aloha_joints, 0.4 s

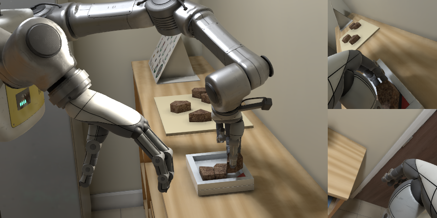R joints 13 137 -34 135 81 -18 52, 473 -481 1090, 0 0 -100, 100 0 0, 104, tips 9 -10 133, 25 112 135, 7 113 135, -11 113 131. L joints 101 13 -107 56 -80 99 -30, 628 -6 926, 0 0 -100, 5 -100 0, 51, tips 13 -16 134, 26 -82 136, 7 -83 135, -11 -46 60. Torso joints 708. Base. Camera 654 -1204 1427, -15 94 -30, 99 14 -6
[1.763, 0.218, -1.866, 0.969, -1.394, 1.733, -0.529, 0.49, 0.013, -0.016, 0.134, 0.026, -0.082, 0.136, 0.007, -0.083, 0.135, -0.011, -0.046, 0.060, 0.227, 2.388, -0.587, 2.361, 1.406, -0.318, 0.910, 1.00, 0.009, -0.010, 0.133, 0.025, 0.112, 0.135, 0.007, 0.113, 0.135, -0.011, 0.113, 0.131, 0.708, 0.000, 0.000, 0.000]

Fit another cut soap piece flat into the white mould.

[1.732, 0.197, -1.877, 0.949, -1.408, 1.712, -0.522, 0.35, 0.014, -0.035, 0.131, 0.026, -0.074, 0.135, 0.007, -0.073, 0.133, -0.011, -0.046, 0.061, 0.226, 2.387, -0.587, 2.361, 1.406, -0.318, 0.910, 1.00, 0.009, -0.010, 0.133, 0.025, 0.112, 0.135, 0.007, 0.113, 0.135, -0.011, 0.113, 0.131, 0.708, 0.000, 0.000, 0.000]
